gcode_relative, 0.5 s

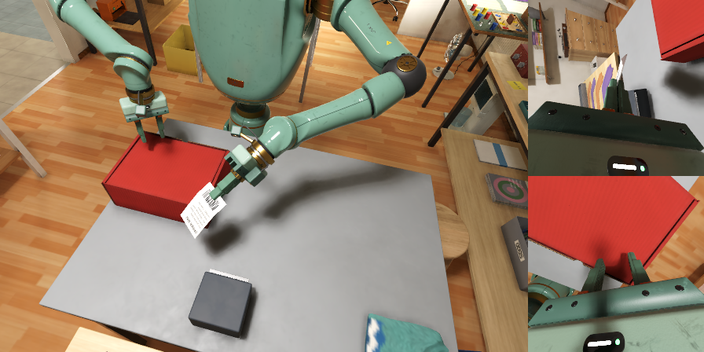R 442 -133 174, 12 5 -99, 75 -65 5, 41. L 588 147 225, 73 -49 -48, -40 28 -88, 0. Base. Camera 917 349 784, -60 -17 -79, -35 94 6

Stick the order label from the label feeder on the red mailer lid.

T1 G91 G1 X24.2 Y-10.7 Z1.7 A-1.3 B2.0 C14.7 S37.4
T2 G91 G1 X-44.5 Y-54.0 Z2.4 A0.3 B0.2 C-16.3 S0.4
